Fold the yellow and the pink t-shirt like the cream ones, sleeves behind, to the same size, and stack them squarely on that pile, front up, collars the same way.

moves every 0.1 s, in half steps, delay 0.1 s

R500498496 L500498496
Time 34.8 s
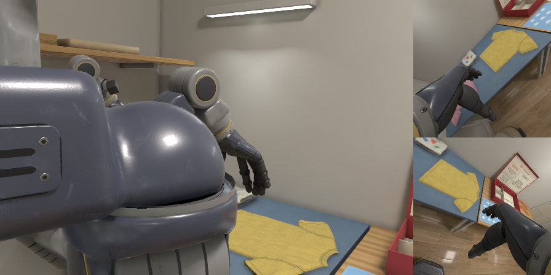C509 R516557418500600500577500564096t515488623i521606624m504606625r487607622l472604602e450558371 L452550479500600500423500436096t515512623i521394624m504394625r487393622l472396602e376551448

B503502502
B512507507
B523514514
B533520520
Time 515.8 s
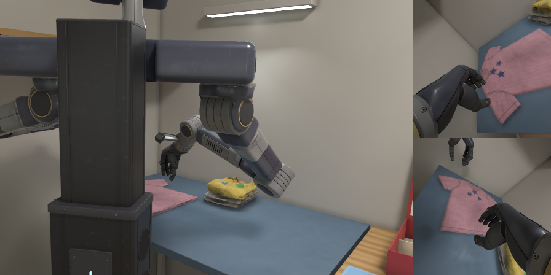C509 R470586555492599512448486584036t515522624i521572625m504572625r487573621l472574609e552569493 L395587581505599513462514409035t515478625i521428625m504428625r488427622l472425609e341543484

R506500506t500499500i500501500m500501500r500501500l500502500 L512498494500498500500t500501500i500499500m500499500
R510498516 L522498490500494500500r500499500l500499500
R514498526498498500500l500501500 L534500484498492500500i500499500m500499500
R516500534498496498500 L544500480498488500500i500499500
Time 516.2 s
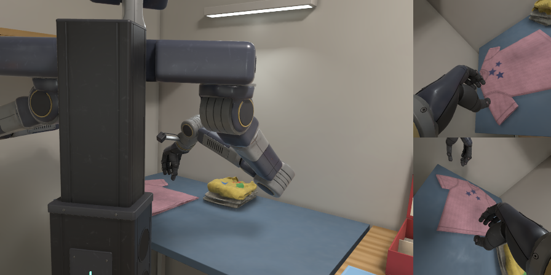C509 R472586559492599511447487584037t515521624i521573625m504573625r487574621l472576609e553568494 L400587579505599512465513407037t515479625i521427625m504427625r488427622l472425609e342544485

R520500542498498498500 L552500478498484500500
R522500548498498498500 L558502476498484500500
R524502550498496498500 L560504474498482502500e520520534
R524502548496496498500 L560504474498482502500e524520540
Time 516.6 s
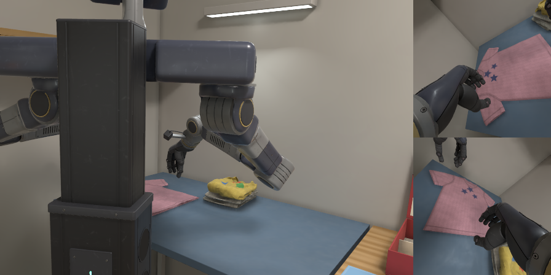C509 R476587570494599509445490583037t515521624i521573625m504573625r487574621l472576609e553564498 L412587574503599511477511403037t515479625i521427625m504427625r488426622l472424609e346549490

R524502546 L560506474498482500500e530524542
R522504544498498498500 L558508472498482500500e534524542
R522504542498496498500 L556510472498482500500
R520504540498496498500 L554510474498482500500
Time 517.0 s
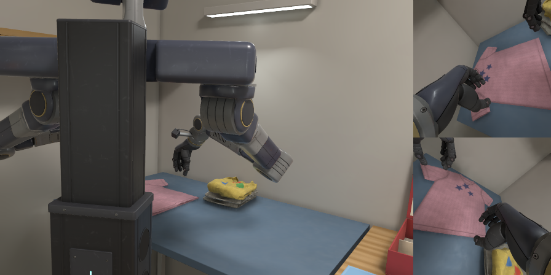C509 R482588581496600506442493581037t515521624i521573625m504573625r487574621l472576609e552559503 L426590568501600510493510401037t515479625i521427625m504427625r488426622l472424609e353554499

R520506536498496498500 L552510476496482500500
R518508534498496498500 L550512476496482500500
R518508532498498498500e492480520 L546514474498482502500e548516542
R516508530498498498500 L544514474498482502500e550514540
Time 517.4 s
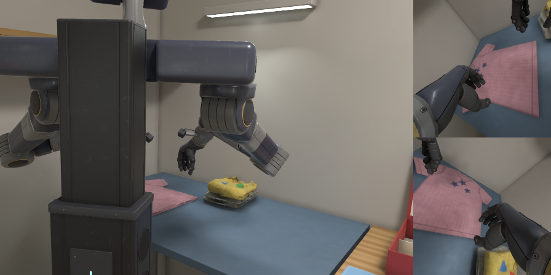C509 R485590588497600503440496580037t515521624i521573625m504573625r487574621l472576609e550556506 L435592563500600508505508400037t515479625i521427625m504427625r488426622l472424609e363559508

R516514528 L544516476498480500500e556520536
R516522526500498500500 L542520476498478500500e560522530
R514530524 L540528476498476500500e560524522
R514538522500498500500 L538536476498474500500e560526516
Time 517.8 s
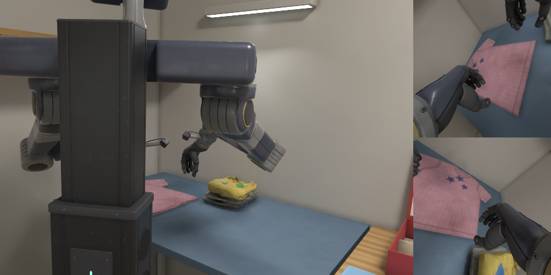C509 R488595595498600502439497579037t515521624i521573625m504573625r487574621l472576609e548554509 L445597559499600506522507403037t515479625i521427625m504427625r488426622l472424609e376564515

R512546520 L536544476498474500500
R512548518502498500500 L534546480500476500500
R510544512 L528542482500480500500
R508538510500498498500 L522538484500482500500
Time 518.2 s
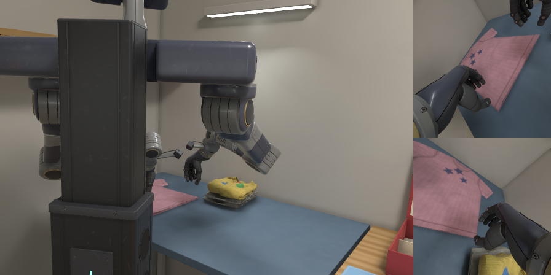C509 R491607600497600502438497578037t515521624i521573625m504573625r487574621l472576609e544557509 L453608554497600505542506409037t515479625i521427625m504427625r488426622l472424609e388571516

R506528506 L516528488500486500500
R502518504 L510518490500492500500
R502510500502500500500 L504510494500496500500
R500502498
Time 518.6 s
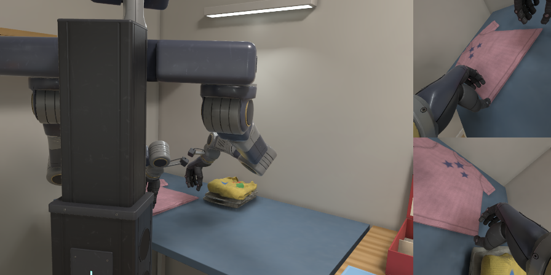C509 R492611601498600503437497578037t515521624i521573625m504573625r487574621l472576609e542558509 L455612553497600505547506412037t515479625i521427625m504427625r488426622l472424609e392573515

hold
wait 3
R498496498 L498498500
hold
R498498498
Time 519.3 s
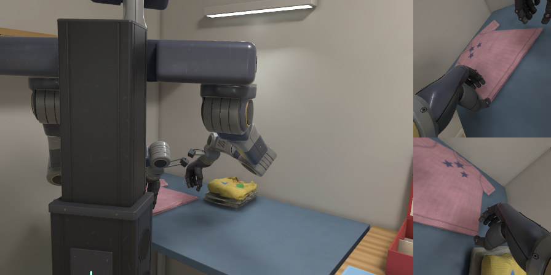C509 R492610601498600503437496578037t515521624i521573625m504573625r487574621l472576609e542558509 L454612553497600505547506412037t515479625i521427625m504427625r488426622l472424609e392573515

hold
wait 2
R500502498 L500502498
R498508498 L498506498
R498510498 L498508498498500498500
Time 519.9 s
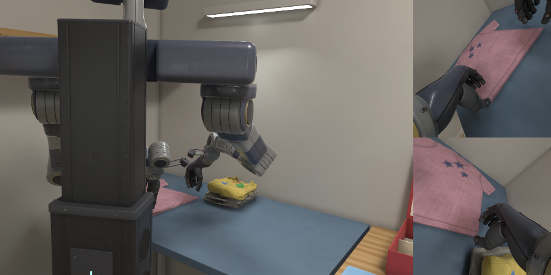C509 R491612601498600503437497578037t515521624i521573625m504573625r487574621l472576609e541558510 L454613553497600505547505412037t515479625i521427625m504427625r488426622l472424609e392574514

R498510498 L498508498e498498502
R498510498 L498508496
R498510496 L500508498500498500500
R500508496 L500508498
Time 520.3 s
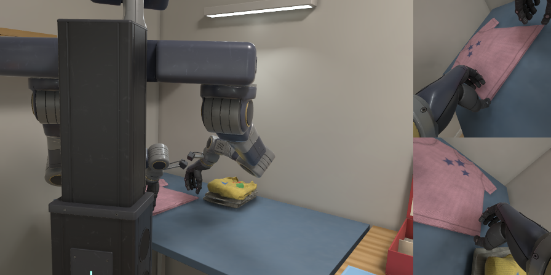C509 R491614601498600503437497578037t515521624i521573625m504573625r487574621l472576609e540559509 L454615553498600504548504412037t515479625i521427625m504427625r488426622l472424609e391574514

R500510498 L498508496
R498510498 L498508498
R498510498 L498508498
R498508498 L498508498498500498500
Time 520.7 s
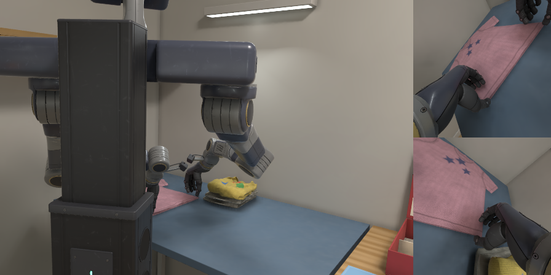C509 R491616601498600503437497578037t515521624i521573625m504573625r487574621l472576609e539560509 L454617552498600504548504412037t515479625i521427625m504427625r488426622l472424609e391575513

R498508498 L498508498
R500510498 L498508498500498500500
R500508498 L500506498
R498502498 L500502496
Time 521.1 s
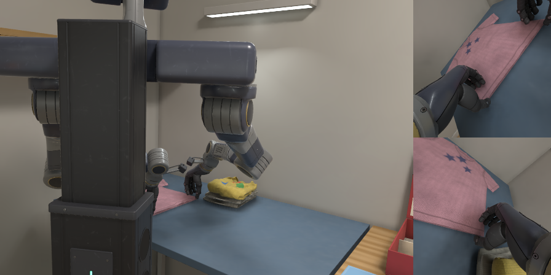C509 R491619601498600503437497578037t515521624i521573625m504573625r487574621l472576609e539561509 L454619552498600503549503413037t515479625i521427625m504427625r488426622l472424609e391575512

hold
hold
hold
R500500498 L500500500
R500502498 L500502500
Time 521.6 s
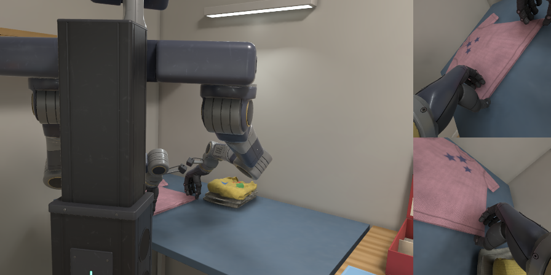C509 R491619601498600503437497578037t515521624i521573625m504573625r487574621l472576609e538561509 L454619552498600503549503413037t515479625i521427625m504427625r488426622l472424609e391575512

R500504498 L500504498
R500504496 L500506498
R500504496 L500506498
R500504498 L500504498
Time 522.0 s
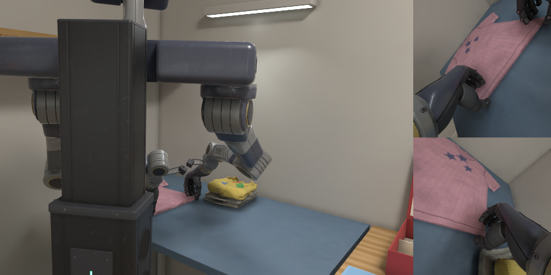C509 R491620601498600503437497578037t515521624i521573625m504573625r487574621l472576609e538561509 L454620552498600503549503413037t515479625i521427625m504427625r488426622l472424609e391576512

R500504498 L498504498
R500504498 L498504498
R500506498 L500506498
Rm500499500l500499500 Lt500499500i500501500m500501500r500501500
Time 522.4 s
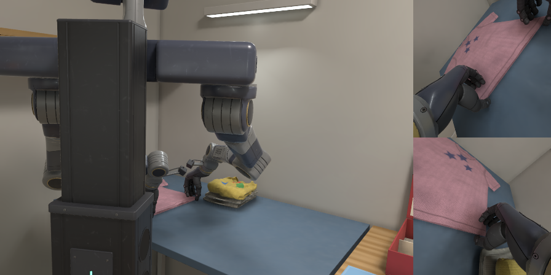C509 R491621601498600503437496578037t514521624i521573625m504573625r487574621l472576609e537561509 L454621552499600503549503413037t515479624i521426625m504427625r488426622l472424609e391576511

Rt501502500i500499500r500494500l500494500 L498506500t500496500i500502500r500506500l500506500
R498506500t501509499i500495499m500497499 L498506502t501491498i500504499m500503499
Rt502518496i499491498m500495498 L498506502t501483496i500508498m500504498
R496506500t503530491i499485496m500492497r500498500l500498500 L496506502t503473492i499513497m500507498r500502500l500502500
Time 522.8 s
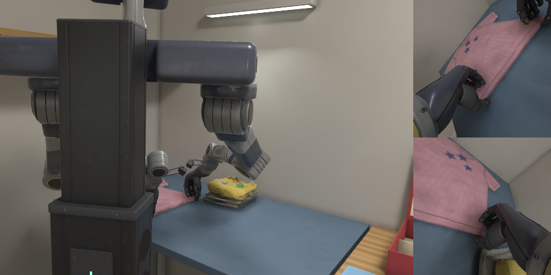C509 R491621602498600503437497578027t515527623i521569624m504570624r487568621l472570609e537561510 L454621553499600503549503413027t515472623i521430625m504429624r488432622l472430609e391576511

R496504500t503527490i499486496m500492498r500498500l500497500 L496504502t503471489i499516496m500509498l500502500
R498502500t502521491i500487496m500492498r500496500l500496500 L498502500t502478491i499514497m500508499r500503500l500503500
R498502498t501513495i500489497m500493499r500495500l500495500 Li500511497m500507499r500504500l500504500
R498502500t501510496i500490498m500495500r500495500l501496500 L498504500t501492497i500510497r500505500l500505500
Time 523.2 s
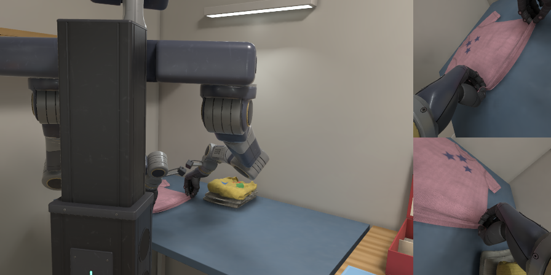C509 R490621602498600503437496578000t517547618i521560623m504561622r487564621l472566609e536561510 L453621553498600503549504413000t517451617i521439623m504438623r488435622l472433610e390576511

R498504500t501512495i499488497m501495500r500496500l501496500 Lt501492497i500511497m500504499r500505500l500505500
R498506500t501511496m501495500r500496500l500496500 L498504502t500494499i500510498m500504500r500504500
R498506500r500497500l500496500 Lt501491497i499511497r500503500l501503500
R498506500i500488497m500495499r500497500l500497500 L498506502m500505500r500503500l500503500
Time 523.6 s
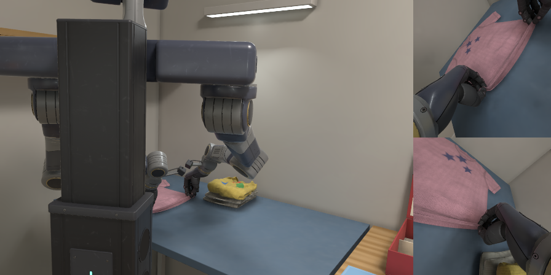C509 R489621603498600503437496578000t517546619i520560624m505559624r487559621l472561609e535561510 L453621554498600504549504413000t517452619i521441624m504441623r488440622l472438610e390576511

R496506500t501514493i500486495m500494498r500497500l500497500 L496506502t501487494i499513496m500505499r500503500l500503500
R496508500t501514493i500486495 L496506502t501488495i500512496
R496506500t502519491i500484494m500493498r500498500l500498500 L496506502t502483491i500516494m501506497r500502500l500502500
R496506500t502520490i500483494 L496506502t502481490i499517494m501506498r500502500l500502500
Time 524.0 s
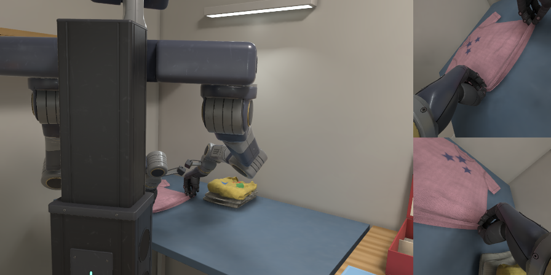C509 R489621603498600503437496578000t517546619i521559624m504557624r487556621l472558609e535560511 L452621554499600504549504413000t517451619i521441624m504443623r488443622l472441610e390576511

Rm500493497r500499500l500499500 Lm500507498r500502500
Rt502521489i498481493m500492497r500498500l500498500 L498506500t502481489i499517493
Rt502521489r500498500l500498500 Lt502479489i500518493m500507497r500502500l500502500
R500506496t502522489r500498500l500498500
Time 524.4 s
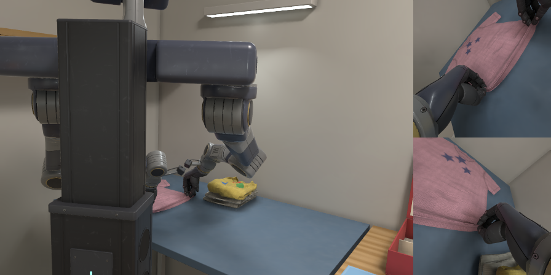C509 R488621603497600503437496578000t516546620i520558625m504555624r487554621l472556609e534560511 L452621555499600504549504413000t517451619i521442625m504445624r488445622l472443610e390575511

Rt503523488i499481492m501493497r500498500l500498500 Lr500502500
R502506498498500500500i500480492m501492497r500498500 L500506500t502479488i498519492m501506497l501502500
Rl500498500
Rt504523487
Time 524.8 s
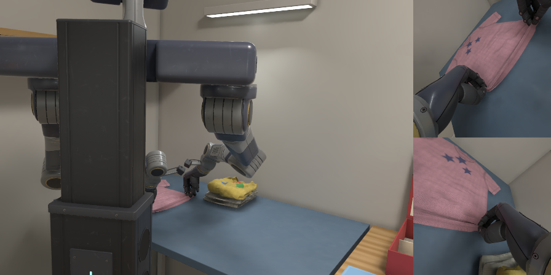C509 R488621604497600503437496578000t516547620i521558625m504555625r487552621l472554609e534560511 L452621555499600504549504413000t517450619i518442625m504446623r488447622l473445610e390575511

Ri499479491m501491496r500499500
Rt503524487
Ri496481492r500499500
Ri492486494r500499500l500499500
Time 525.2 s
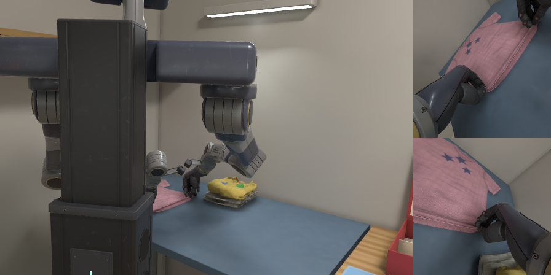C509 R488621603497600503437496578000t516548620i526553624m504555625r487551621l472553609e534560511 L452621555499600504549504413000t516450619i518442625m504446623r488447622l473446610e390575512

Ri492486494r500499500
Rt504523487i495483492m501489495r500499500
Rm501489495
Ri499481491r500499500
R502502498l501499500 L496500496
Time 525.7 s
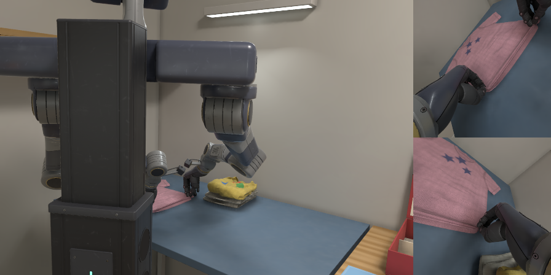C509 R488621603497600503437496578000t514549620i521555625m504556626r487550622l472552609e534560511 L452621555499600504549504413000t516450619i518442625m504446623r488447622l473446610e390575511

R500494498500500500500t505523487 L494494496
R496486498 L494484498500502502500
R494478496502500500500 L494476500502504502500
R494472496504500502500m500488494 L494474498504504502500
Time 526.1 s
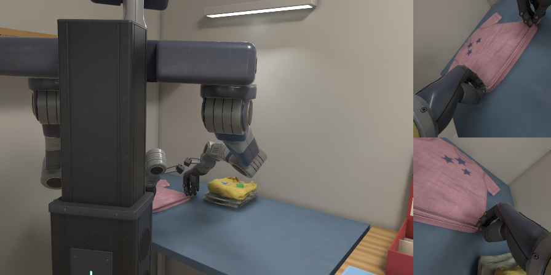C509 R488618604497600503437496578000t515549620i523555625m504557626r487550622l473551609e536560511 L451618555498600504547504412000t516450619i517442625m504446623r488447622l473446610e389575512

R494474498 L494474498504504502500
R496476498502500502500 L492476500
R494474498t505523487 L492476500502504500500
R496478498502500500500 L494478500502504502500
